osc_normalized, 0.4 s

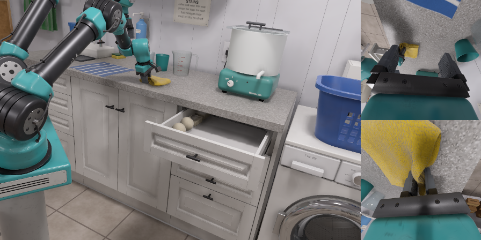R 657 276 932, 28 17 -95, -81 -49 -33, 20. L 627 508 1123, 12 -21 -97, 86 51 -1, 92. Camera 11 -1024 1325, 52 76 -39, 84 -53 10

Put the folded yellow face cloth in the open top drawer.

[0.017, 0.012, 0.007, 0.033, -0.058, 0.000, 0.83, 0.000, 0.000, 0.000, 0.000, 0.000, 0.000, -0.96]
